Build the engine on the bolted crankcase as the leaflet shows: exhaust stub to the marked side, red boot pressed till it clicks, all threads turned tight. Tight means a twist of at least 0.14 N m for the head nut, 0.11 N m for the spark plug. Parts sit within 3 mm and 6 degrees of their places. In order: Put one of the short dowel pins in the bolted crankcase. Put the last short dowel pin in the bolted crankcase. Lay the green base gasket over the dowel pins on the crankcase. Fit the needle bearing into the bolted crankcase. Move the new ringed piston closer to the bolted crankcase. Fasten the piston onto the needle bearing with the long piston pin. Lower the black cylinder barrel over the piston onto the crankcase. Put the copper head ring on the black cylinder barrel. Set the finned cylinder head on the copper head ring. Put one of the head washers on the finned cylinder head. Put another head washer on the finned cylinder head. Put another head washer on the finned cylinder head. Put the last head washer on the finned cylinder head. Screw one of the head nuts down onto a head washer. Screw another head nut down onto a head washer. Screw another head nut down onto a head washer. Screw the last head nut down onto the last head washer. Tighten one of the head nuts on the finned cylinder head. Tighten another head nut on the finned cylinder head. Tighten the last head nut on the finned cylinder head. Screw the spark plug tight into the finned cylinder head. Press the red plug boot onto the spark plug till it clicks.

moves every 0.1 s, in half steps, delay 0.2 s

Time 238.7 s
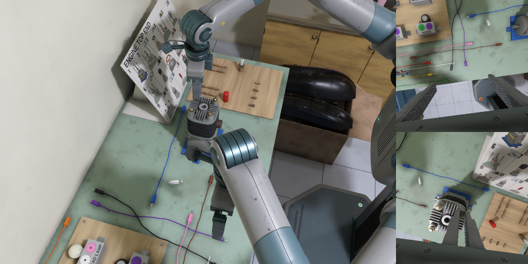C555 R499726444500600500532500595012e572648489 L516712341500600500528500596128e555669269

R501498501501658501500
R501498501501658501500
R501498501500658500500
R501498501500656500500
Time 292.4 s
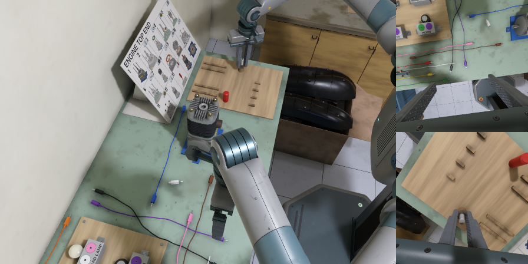C555 R545771524500600501403500476020e622686556 L516712341500600500528500596128e555669269

R501480499
R500458497500498500500e497478497
R496428487500492500500e494464494
R489408472500484500500e482456487
R477392444500464500500e462452476
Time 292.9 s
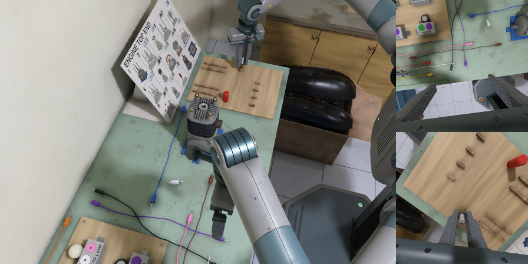C555 R545767523500600500403500476020e622685556 L516712341500600500528500596128e555669269

R466386418500446500500e440450464
R456388397500428500500e426446452
R450394386499416499500
R447402380500412500500
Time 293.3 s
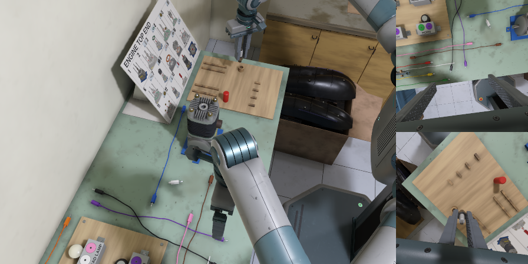C555 R539748512499600500413500451020e615675551 L516712341500600500528500596128e555669269

R446410376500410500500
R446418370500410500500
R443424367500408500500e402464409
R440432365500408500500e406464401
